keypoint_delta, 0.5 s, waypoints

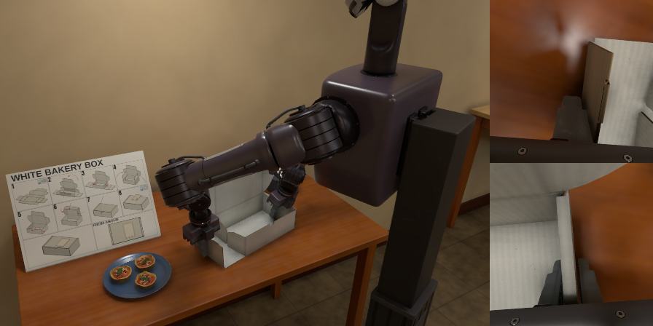R 129 856 1311, -24 93 27, 73 0 68, 15. L -113 851 1069, 4 100 4, 73 -6 68, 0. Base. Camera 876, 1 44 90, 100 -2 0

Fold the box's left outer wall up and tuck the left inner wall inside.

R501508501498499502498499502 L513512514486502487480498481 B500500500
